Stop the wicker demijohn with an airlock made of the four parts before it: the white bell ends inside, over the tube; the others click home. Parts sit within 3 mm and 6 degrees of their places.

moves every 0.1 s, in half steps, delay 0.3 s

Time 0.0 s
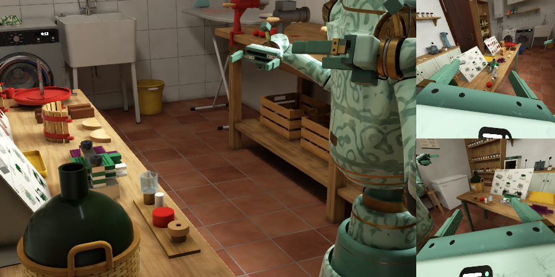C518 R529578673450507414414487549110e617605694 L542542499420507560558537573110e598606488

hold
B499501496
B498505484
B496510469
B494515454
B492519442
B491522433
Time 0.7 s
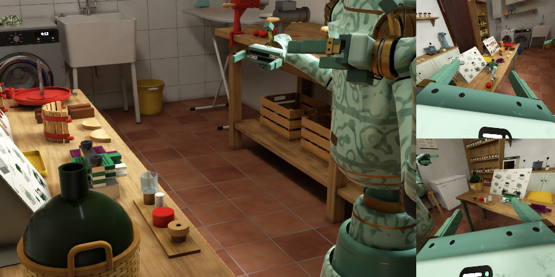C518 R533578675446507416416487553110e622605692 L539542501423507564561537570110e594606487

B490523427
B490524426
B491523429
B491521435
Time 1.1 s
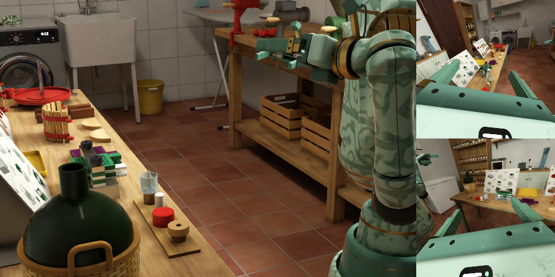C518 R553578680431507428427487568110e644605681 L527542508436507577573537557110e579606484

B492518445
B494514457
B496509473
hold
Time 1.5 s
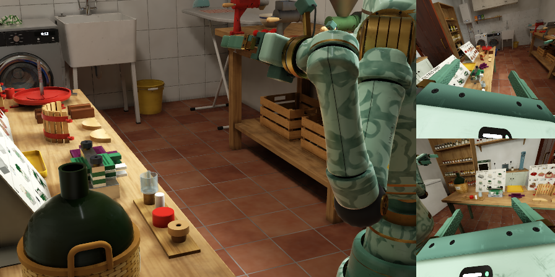C518 R572578681420508441440487579110e660605668 L517542517450507587582537544110e566606484

hold
hold
hold
hold
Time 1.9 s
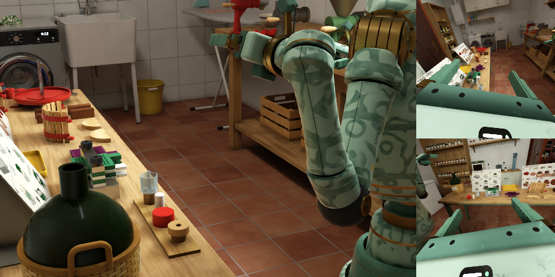C518 R580578681416507446445487583110e668605660 L513542520456507590585537538110e558606485

hold
R500508500e509500503 L500508500e515506486
R500522500e519504507 L497522501e529516476
R500536500e521514507 L497536501e533528473
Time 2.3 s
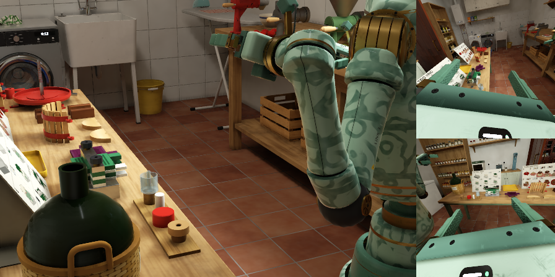C518 R580578681416507446445487583110e668605660 L513542520456507590585537538110e558606485

R499548502e516522503 L497546501e533536480
R499556502e513526500 L500556500501500498500e536542487
R500550500499500497500e509528499 L500552500e526540492
R500544500e506530500 L500544500500500500500e515538495
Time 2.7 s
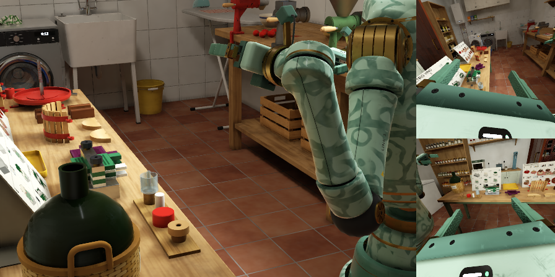C518 R579584681416508446445487583110e671606661 L513548520456508590585537538110e563609481

R500542500500500500500e504530499 L500540500e508536494
R500542500e503532497 L500542500e508538496
R500542500e501532496 L500544500e510540497
R500542500e501532496 L500542500e507538498
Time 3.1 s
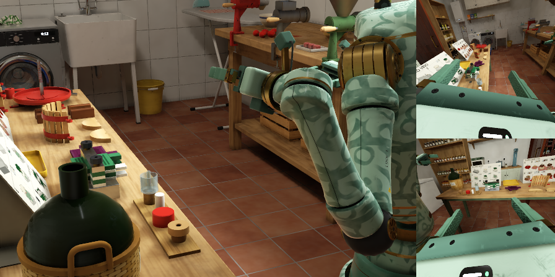C518 R579596681417508446445488583110e673613661 L513559520456508589585536538110e569619479

R500542500e501532496 L500540500e507538498
R502540501e499532496 L503540499e507538498
R502540501e499532496 L503542499e509538499
R501536498e500532494 L503538499e507536498
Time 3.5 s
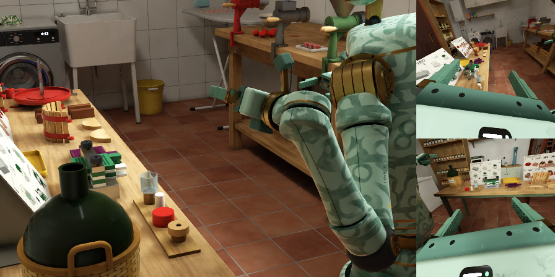C518 R579605681416508446445488583110e674620661 L513568520456508589585536538110e571627479

R501530498e499530496 L503530499e501532496
R503516499501500503500e501522496 L504516499499500502500e500520494
Le502508494
L503498499
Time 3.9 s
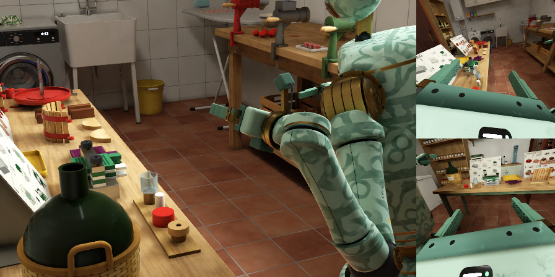C518 R579613681416508446445488583110e673627660 L513576520456508589585536539110e572635478

hold
hold
hold
L489504500501496496462
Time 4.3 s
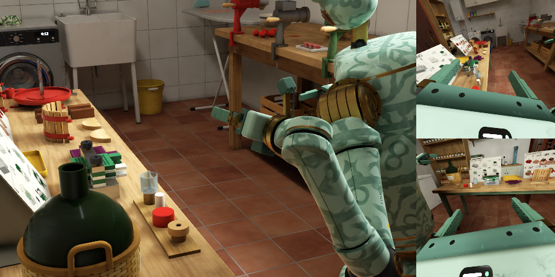C518 R580613681416507446445486582110e674628660 L514577520456508589585537538110e572636477

L475510500499490491500
L456516499497482484500
L443520499497476480500
L439524498495472477500
L439526498494472475500
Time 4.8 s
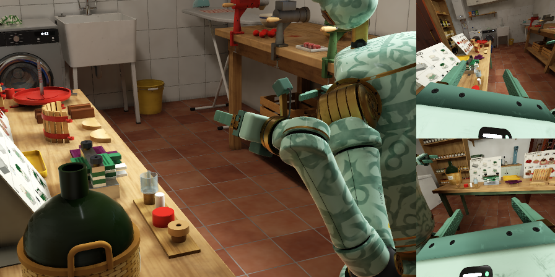C518 R580613681416507446445487582110e674628660 L510578520452510587584534542072e573635476

L440524496494470475500
L444524497496470475500
L448526498496470475500
L449526499496470475500
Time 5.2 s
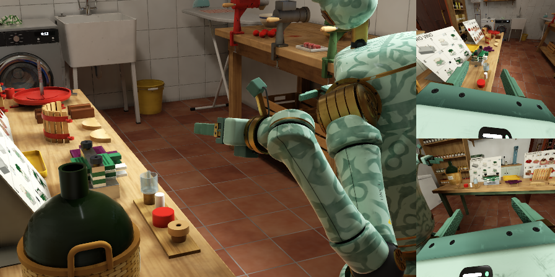C518 R580613681416507446445487582110e674628660 L497583520440522577580521557072e571629471

L454526499496470475500
L456526497496470475500
L461526497494470475500
L465526498494472475500
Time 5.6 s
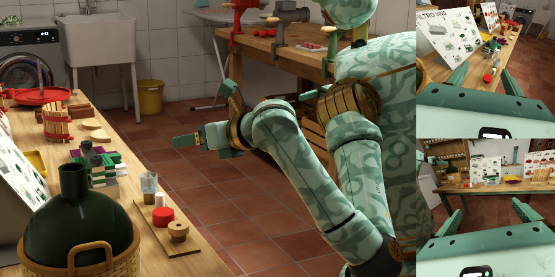C518 R580613681416507446445487582110e674628660 L486588520430536562569510572072e567622465

L468526499496472475500
L471528498496470475500
L473526499494470475500
L477526500494472475500
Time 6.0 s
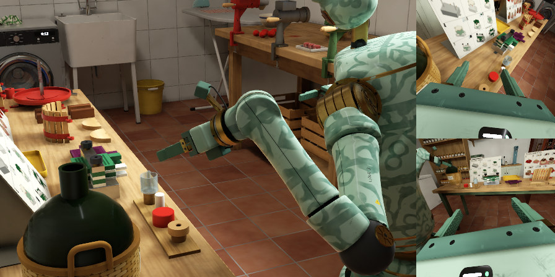C518 R580613681416507446445487583110e673628660 L478594520427551546554501584072e560612460

L480530502496472475500
L482534502496472475500
L483544507494472475500
L488554511494472475500
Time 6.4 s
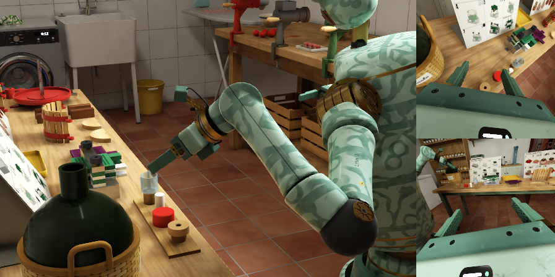C518 R579613681416507446445487583110e673628660 L473600520430566529535496594072e550600457

L501558515496472475500
L516558516496472475500
L530560517496472475500
L543560517496474475500
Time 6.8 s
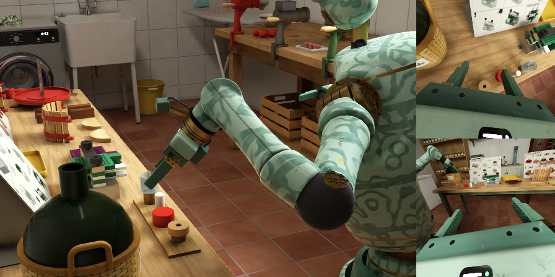C518 R579613681416507446445487583110e673628660 L469610521439579513514495599072e540588457

L547552517497478480500
L542540513497482484500
L531526509498490489500
L518514504500494494500
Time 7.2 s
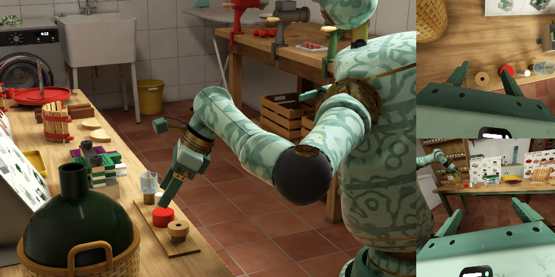C518 R579613681416507446445487583110e674628660 L475621524451587501496497600072e534581459

L508506503501498496500
hold
hold
hold
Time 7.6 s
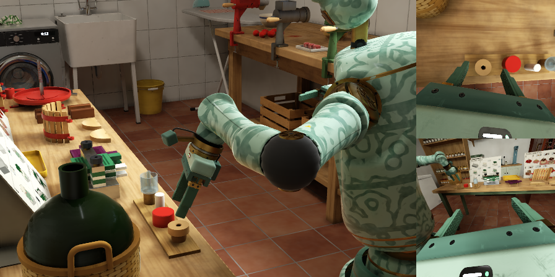C518 R579613681416507446445487582110e674628660 L482628526459591495486499599072e530577461

hold
L500504500
L499510497
L495522496
L493532495498500499500
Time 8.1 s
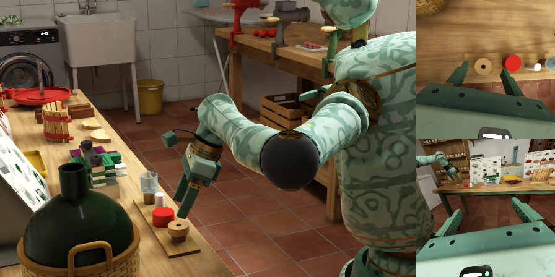C518 R579613681416507446445487582110e674628660 L482628526459591495486499599072e530577461

L493538495
L493536495
L495526496
L497516497
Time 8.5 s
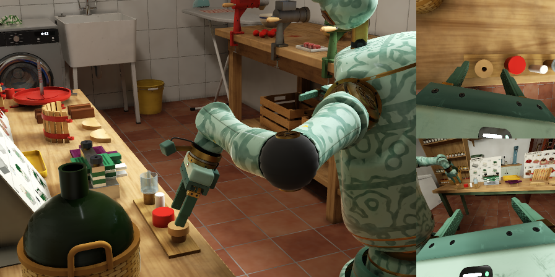C518 R579613681416507446445487582110e674628660 L480634526460591494486500599072e529577462

L500506500
L500502500
hold
L500500500499498502462
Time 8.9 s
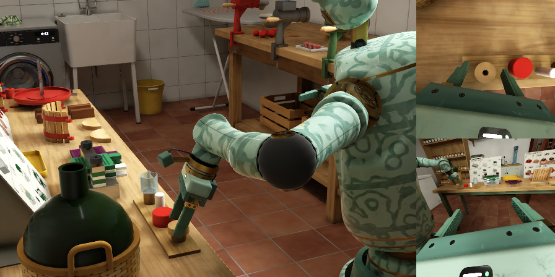C518 R579613681416507446445487582110e674628660 L479639525460591494486500599072e529577462

hold
L502498501500500500500
hold
hold
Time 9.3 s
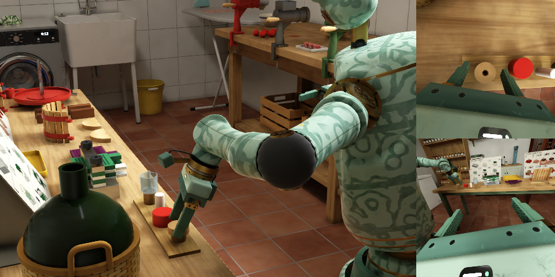C518 R579613681416507446445487582110e674628660 L479639525459591494485500599045e528576462

hold
L500488500
L500474500
L501452498
L501430498
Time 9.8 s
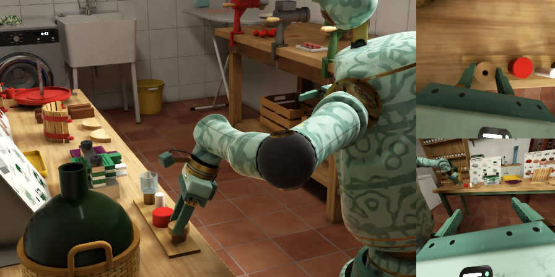C518 R579613681416507446445487582110e674628660 L480638525460591494486500599044e529577462

L499410497
L498398495
L496392488
L493390483
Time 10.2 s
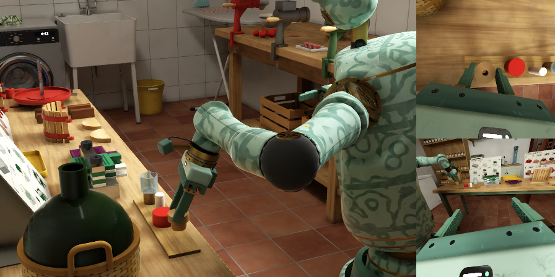C518 R579613681416507446445487582110e673628660 L479627525459591494486500599044e530576461

L488392474
L484396467500498500500
L478404454500494500500
L472414441498492499500
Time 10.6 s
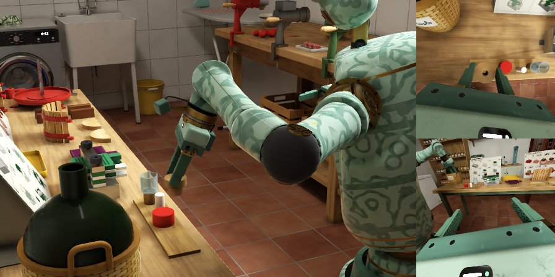C518 R579613681416507446445487582110e673628660 L478608523459591494486500599044e530573461

L465430426498490499500
L458446413498490499500
L455458406497490501500
L454462403497490501500
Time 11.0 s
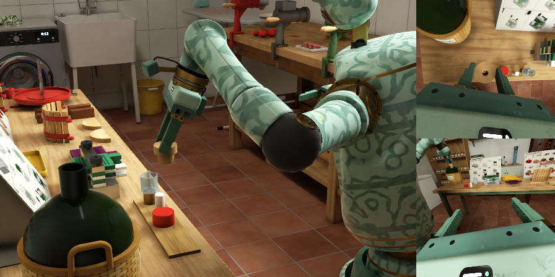C518 R580613681416507446445487582110e673628660 L473586512460591493482500598044e530569462

L454464403497490501500
L455462406497490501500e492486504
L456462408497492501500
L458464415497492501500
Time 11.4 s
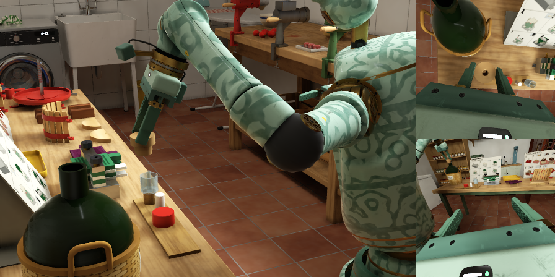C518 R579613681416507446445487582110e673628660 L463577493461591491476500597044e531568461

L465466430
L474474446497496501500e499466508
L485482465e500472506
L492488480e503482503
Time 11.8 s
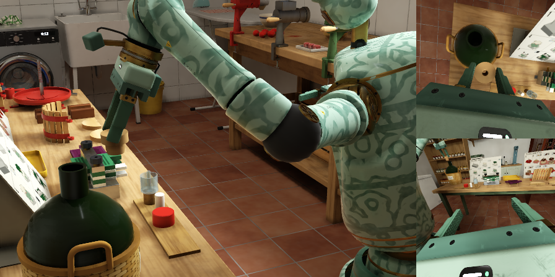C518 R579613681416507446445487582110e673628660 L454569475461591489471500596044e530563463

L496498492499498502500e504492499
L499504497
L501506498
L501506498
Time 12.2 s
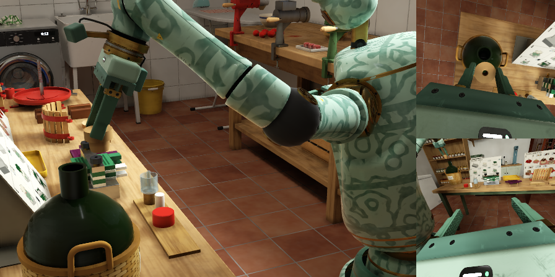C518 R579613681416507446445487583110e673628660 L451566469461591487470500595044e530559464

L500506500
hold
hold
hold
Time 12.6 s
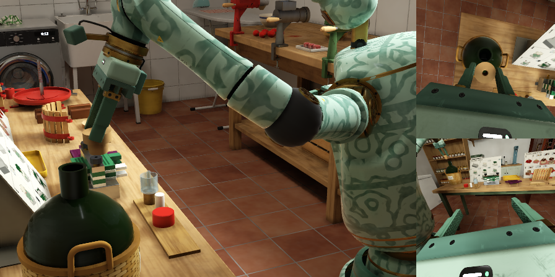C518 R579613681416507446445487582110e673628660 L451568469461591487469500595044e530560463

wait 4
L489500494
L476500489
L465502484
L460504482
